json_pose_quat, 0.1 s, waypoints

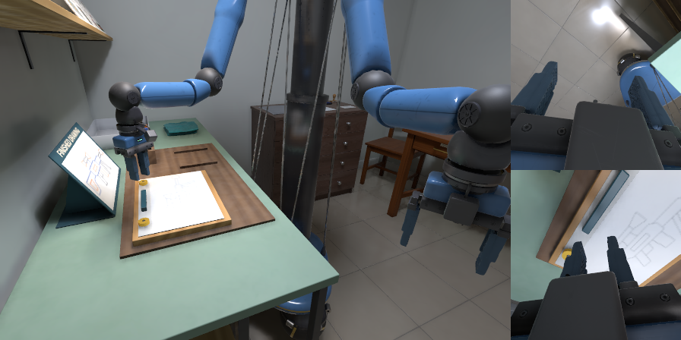R 569 -186 149, 0 0 -100, -97 -23 0, 30. L 467 553 188, 0 0 -100, 0 -100 0, 94. Base. Camera 922 507 481, -73 -54 -41, -60 80 1
{"right": {"position": [0.569, -0.186, 0.149], "rotation": [0.003, -0.785, 0.620, 0.000], "gripper": 0.030}, "left": {"position": [0.467, 0.553, 0.188], "rotation": [0.000, 1.000, 0.000, 0.000], "gripper": 0.094}, "base": [0.000, 0.000, 0.000]}

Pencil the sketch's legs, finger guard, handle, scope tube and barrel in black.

{"right": {"position": [0.497, -0.290, 0.169], "rotation": [-0.002, -0.899, 0.437, 0.002]}, "left": {"position": [0.467, 0.554, 0.189]}}
